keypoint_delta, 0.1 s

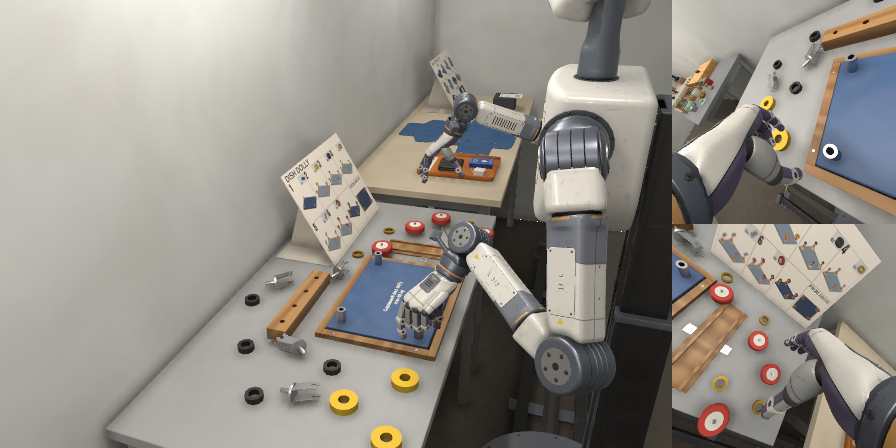R 301 661 1654, 23 97 -9, -90 24 35, 96, tips 15 -12 123, 21 106 124, 4 106 125, -13 107 122, -28 104 102. L 151 759 1019, 0 100 1, 92 -1 39, 45, tips 15 -5 124, 15 -87 125, 6 -43 74, -10 -40 66, -21 -39 59. Base. Camera 847, -2 44 90, 100 4 0

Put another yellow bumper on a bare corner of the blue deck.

R500500500 L483514448496500515505500481t500500500i500500500m500499499r500500500l500500500 B500500500
